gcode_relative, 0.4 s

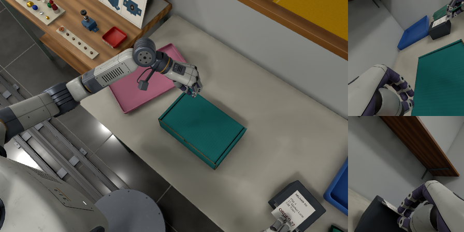R 392 -506 880, 82 -30 -50, 47 -17 87, 3, tips 15 36 125, 24 54 126, 6 54 126, -10 40 67, -21 39 60. L 591 -50 951, 8 -24 -97, -29 92 -26, 2, tips 15 -38 124, 24 -55 125, 6 -55 125, -10 -40 66, -22 -39 60. Base. Camera 224 -277 1760, 29 26 -92, 56 -83 -6

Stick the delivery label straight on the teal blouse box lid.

T1 G91 G1 X-0.9 Y0.3 Z4.7 A0.0 B0.0 C0.0 S0.0
T1 M100 (thumb) 0.6 9.2 -3.1
T1 M100 (index) -1.4 -3.3 -2.1
T1 M100 (middle) 0.1 -5.4 -2.8
T1 M100 (ring) 0.5 -0.5 -2.6
T1 M100 (little) -0.1 0.0 -3.2
T2 G91 G1 X0.0 Y0.0 Z0.0 A0.0 B0.0 C0.0 S2.1
